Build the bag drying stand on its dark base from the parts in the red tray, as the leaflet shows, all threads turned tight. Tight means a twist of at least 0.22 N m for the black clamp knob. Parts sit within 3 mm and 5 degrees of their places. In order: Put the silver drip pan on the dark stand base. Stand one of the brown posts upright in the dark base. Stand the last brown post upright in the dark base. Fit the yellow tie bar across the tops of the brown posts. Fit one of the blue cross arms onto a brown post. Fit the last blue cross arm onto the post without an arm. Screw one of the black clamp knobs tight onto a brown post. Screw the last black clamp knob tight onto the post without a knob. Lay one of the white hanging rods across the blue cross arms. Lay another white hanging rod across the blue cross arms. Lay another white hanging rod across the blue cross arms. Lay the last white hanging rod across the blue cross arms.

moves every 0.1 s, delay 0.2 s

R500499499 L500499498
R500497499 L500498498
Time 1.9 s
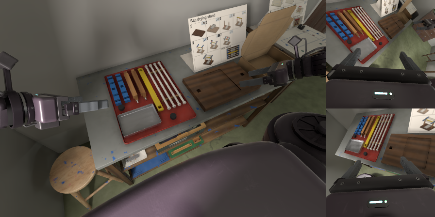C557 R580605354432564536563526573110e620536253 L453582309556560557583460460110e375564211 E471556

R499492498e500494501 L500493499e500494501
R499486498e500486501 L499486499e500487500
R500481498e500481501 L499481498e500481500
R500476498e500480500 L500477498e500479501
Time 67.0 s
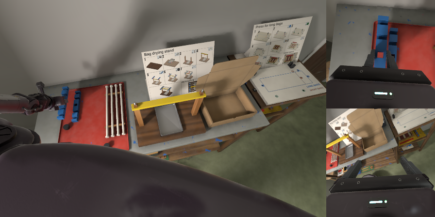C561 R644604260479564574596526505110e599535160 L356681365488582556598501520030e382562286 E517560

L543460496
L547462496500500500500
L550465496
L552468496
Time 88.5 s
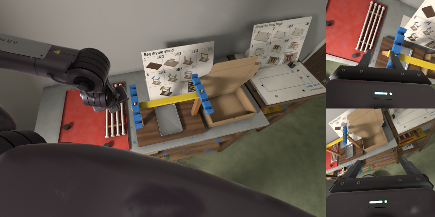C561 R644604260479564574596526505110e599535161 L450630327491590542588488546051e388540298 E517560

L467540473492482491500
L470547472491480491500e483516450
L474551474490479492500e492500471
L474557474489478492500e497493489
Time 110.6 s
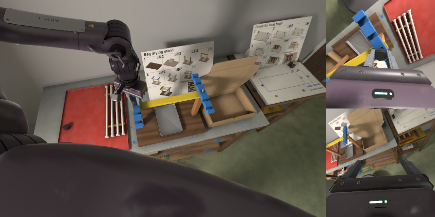C561 R644604260479564574596526505110e599535161 L470636334500600501408499540031e405538314 E517560

L498503497
L497503498
L497503499
L497502499
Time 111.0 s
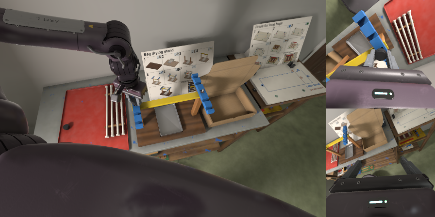C561 R644604260479564574596526505110e598535161 L470636333500600501408499540031e405538314 E517560

L497502499
L497503499
hold
hold
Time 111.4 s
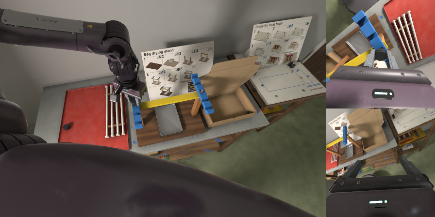C561 R644604260479564574596526505110e599535161 L469636333500600501408499540031e404538314 E517560

L497502499
L497503500
L497503501
L498503501
L499503499
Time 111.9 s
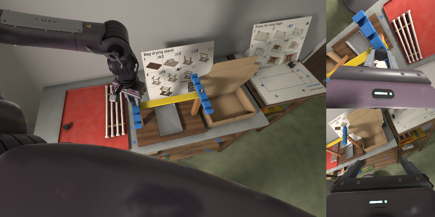C561 R644604260479564574596526505110e598535161 L469636334500600501408500540031e404538314 E517560

L499502498500502500500
L498503499
L498503500500498500500
L499502500500496500500
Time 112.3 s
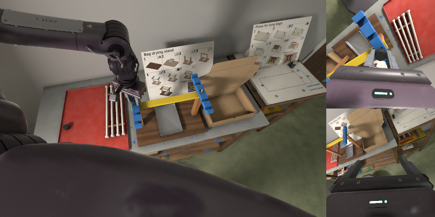C561 R644604260479564574596526505110e598535161 L469636334500600501409499542031e404538314 E517560

L499503499
L499503499500501500500
L498502499500503500500
L498502499
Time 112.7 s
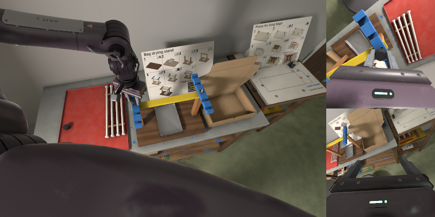C561 R644604260479564574596526505110e599535161 L469636334499600501408499540031e405538314 E517560

L499503498500499499500
L499503499500497499500
L498503499499497500500
L497502498499500500500
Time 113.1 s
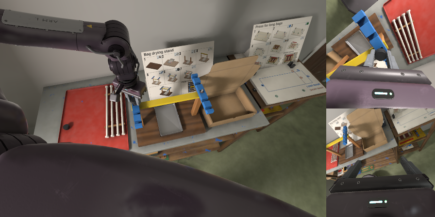C561 R644604260479564574596526505110e599535161 L469636334500600501408500539031e404538314 E517560

L498502499500503500500
L498503500500503500500
L498503499500501500500
L497503499500497500500
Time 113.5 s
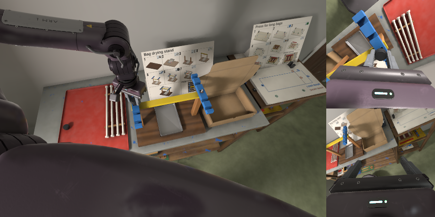C561 R644604260479564574596526505110e598535161 L469636334499600500409499541031e404538314 E517560

L497502499500496500500
L498503500500499500500
L498503500500502500500
L498503500500503500500
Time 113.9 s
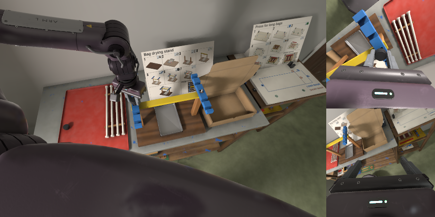C561 R644604260479564574596526505110e598535161 L469636334499600500408499539031e404539314 E517560

hold
L499502499500498500500
hold
hold
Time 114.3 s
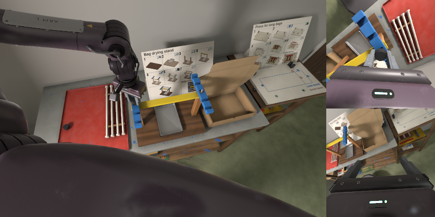C561 R644604260479564574596526505110e598535161 L469636334499600500408499540031e405539314 E517560

hold
L498496499500500499500
L498490499500501499500
L498485500
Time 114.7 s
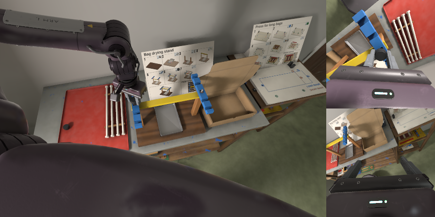C561 R644604260479564574596526505110e598534161 L469634334500600500408500540031e404538313 E517560

L498485499
L498486499
L498488499499500499500
hold
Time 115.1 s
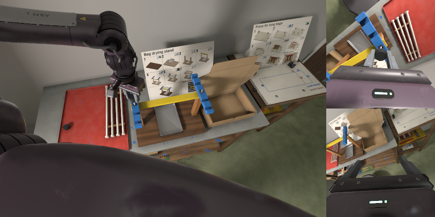C561 R644604259479564574596526505110e598534161 L469629334500600500409500540031e403537312 E517560

L498498500500500500500
hold
hold
L499500499
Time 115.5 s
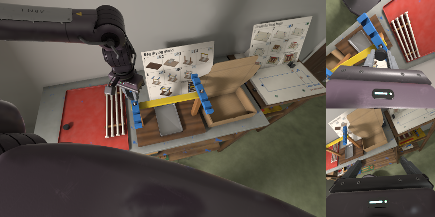C561 R644604259479564574596526505110e598534161 L469627334500600500409500540031e402536311 E517560

hold
hold
L498500499
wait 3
L499501499
L499503499
L499505500
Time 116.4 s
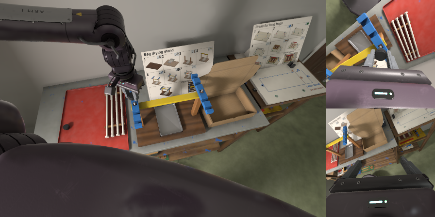C561 R644604259479564574596526505110e598534161 L469628334500600500409501540031e402536311 E517560

L499505500
L498505499
L498506499
L499506499
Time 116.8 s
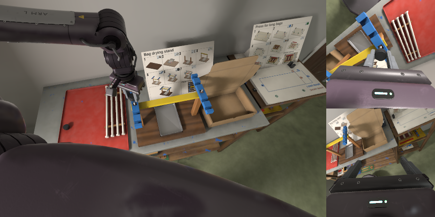C561 R644604259479564574596526505110e598534161 L469630334500600500409500540031e402537312 E517560

L499505499
L499505499
L499505499
L499505499
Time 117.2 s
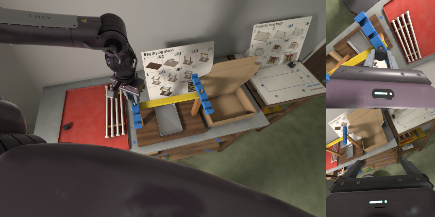C561 R644604259479564574596526505110e598534161 L469633334500600500409501540031e403538312 E517560

L498505499
L498505499
L499505500e503498502
L499505500
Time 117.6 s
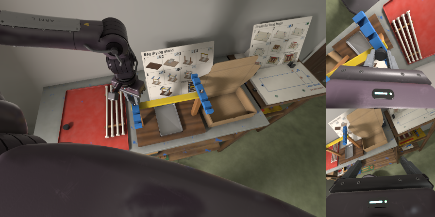C561 R644604259479564574596526505110e598534161 L469635334500600500409500540031e403539313 E517560

L499505499501500500500
L499505499
L499505499
L499505499
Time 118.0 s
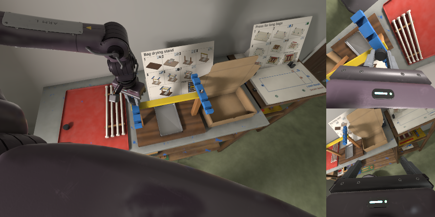C561 R644604259479564574596526505110e598534161 L469638334500600500409500540031e404539313 E517560

L499500499
hold
hold
hold
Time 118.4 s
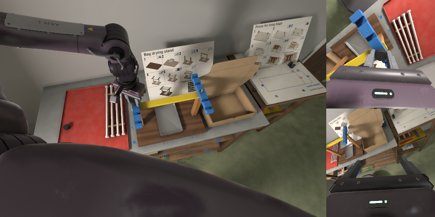C561 R644604260479564574596526505110e599535161 L469638334500600500409500540031e404540314 E517560

hold
hold
L499500499500523500500
L499500500499547500500
L499500500499554500500e505493502
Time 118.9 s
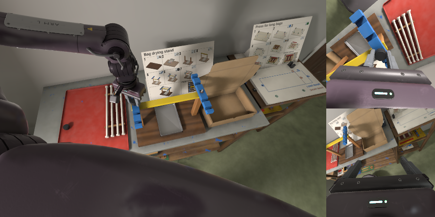C561 R644604259479564574596526505110e599534161 L469638334500600500415500553031e404539314 E517560

L499500499500554500500
L498501498500555500500
L498501499499555500500e503492501
L499501499499555500500
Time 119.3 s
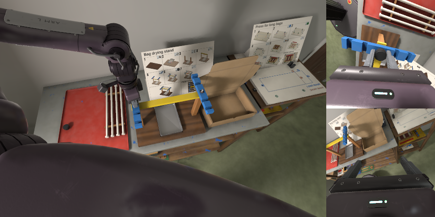C561 R644604259479564574596526505110e598534161 L469638334500600500483500599031e405537314 E517560

L499501499500555500500e501503501
L498501498500555500500
L498501499499555500500
L498501499499555500500
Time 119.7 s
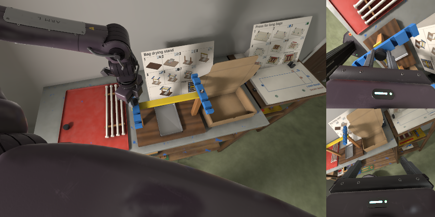C561 R644604259479564574596526505110e598534161 L469638334500600501570500571031e406536314 E517560

L498501499500555500500e499502500
L499501499500555500500
L499501499500555500500
L498501499500555500500e499503500
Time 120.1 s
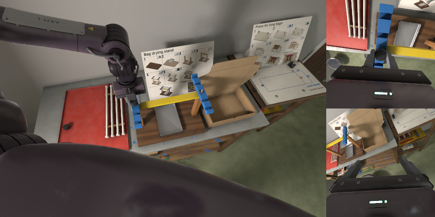C561 R644604260479564574596526505110e598535161 L469638334500600501600500494031e406536314 E517560

L498501499500555500500
L498501499500555500500
L498501499500555500500
L498501499500555500500e501504501
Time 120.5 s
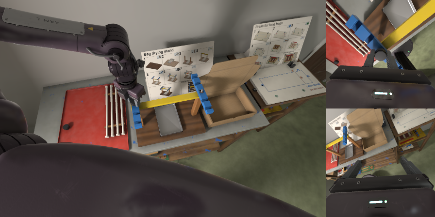C561 R644604260479564574596526505110e598534161 L469638334500600501562500421031e405536314 E517560

L498501499500555500500
L498501500500554500500
L498501500500555500500e502501501
L499501499500555500500
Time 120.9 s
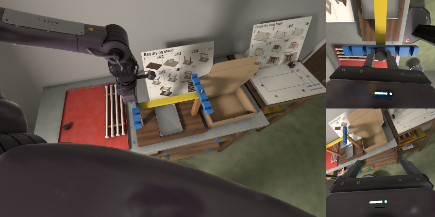C561 R644604260479564574596526505110e598535161 L469638334500600500493500400031e405536314 E517560

L499501499500555500500
L498501499500555500500
L498501500500551500500
L498501499500531500500
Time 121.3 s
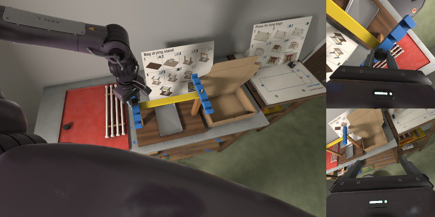C561 R644604260479564574596526505110e598535161 L469638334500600500415500447031e406535314 E517560

L499500499500510500500
hold
hold
L498501499500500499512
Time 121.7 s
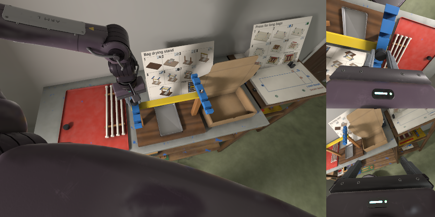C561 R644604260479564574596526505110e598535161 L469638334500600500407500464031e406534314 E517560

hold
hold
hold
L499500500500500500500
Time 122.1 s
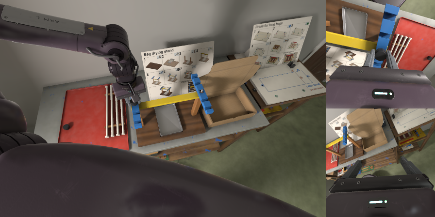C561 R644604259479564574596526505110e598534161 L469638334500600500407500464042e406534314 E517560

hold
L499499499500496500500
L499499499500475500500
L499500500500454500500
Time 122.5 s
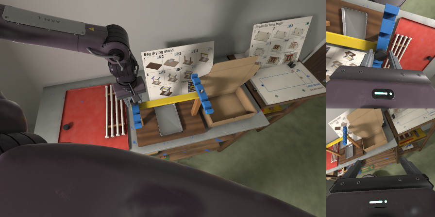C561 R644604259479564574596526505110e598534161 L469638334500600500408500462043e406535314 E517560

L498500500500445500500e498505500
L498499500500443499500
L499499499500443500500
L499500499500443500500
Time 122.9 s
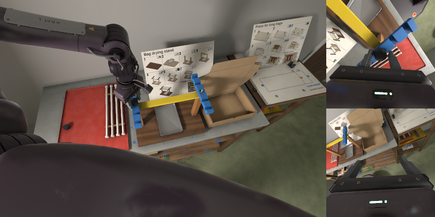C561 R644604259479564574596526505110e598534161 L469638334500600500462500408043e405537314 E517560

L499500499501443500500e498503500
L498500499501443500500
L499500499500442500500
L498500500500442500500
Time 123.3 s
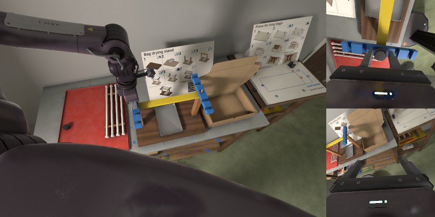C561 R644604259479564574596526505110e598534161 L469638334500600501547501412043e404540314 E517560

L498499500500443500500e499504500
L499499499500443500500
L499500499500443500500
L499500499500443500500e501504501
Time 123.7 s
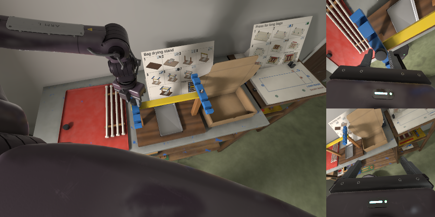C561 R644604259479564574596526505110e598534161 L469638334500600500598500481043e403542313 E517560

L499499499500443500500
L499500499500443500500
L499500499500442500500e499505500
L498500499500442500500
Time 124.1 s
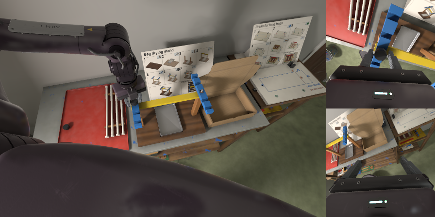C561 R644604259479564574596526505110e598534161 L469638334500600500578500563043e403545313 E517560

L498499499501443500500e500499500
L499500499500443500500e504493502
L499500500500443500500
L499500500500443500500
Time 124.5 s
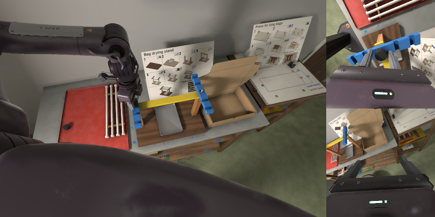C561 R644604259479564574596526505110e599534161 L469639334500600500489500599043e403545313 E517560

L499500499500443500500
L498499499500447500486e500500500
L498499499500467500500
L499499499500489500500
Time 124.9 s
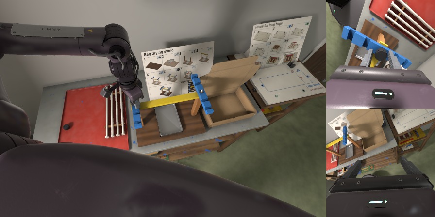C561 R644604259479564574596526505110e598535161 L469638334500600500424500566043e402546313 E517560

L499500499
hold
hold
L499500499500504499500
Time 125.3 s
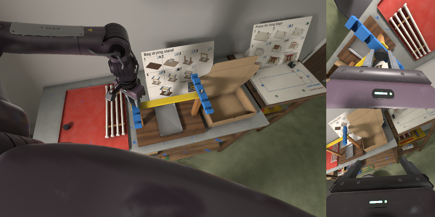C561 R644604259479564574596526505110e598534161 L469638334500600499418500558033e403546313 E517560

L499500499500525499500e503494501
L499500499500546500494
L499500499500555500500
L499500499500557500500
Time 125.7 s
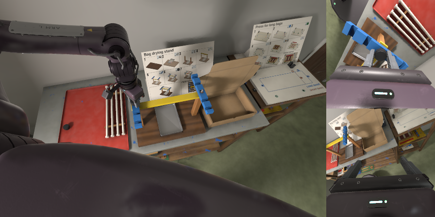C561 R644604259479564574596526505110e599535161 L469639334500600500454500589033e403544314 E517560

L499500499500558500500e502495501
L499500499500558500500
L499500499500557500500
L499500499500557500500e502493501
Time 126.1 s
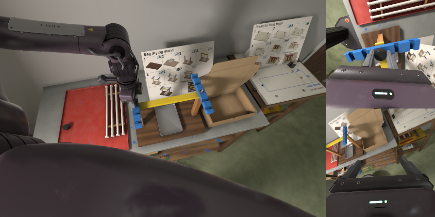C561 R644603259479564574596526505110e598534161 L469638334499600500529500596033e404542314 E517560

L499500499500557500500
L499500499500557500500
L498500499499558500500e503494501
L498500499499558500500
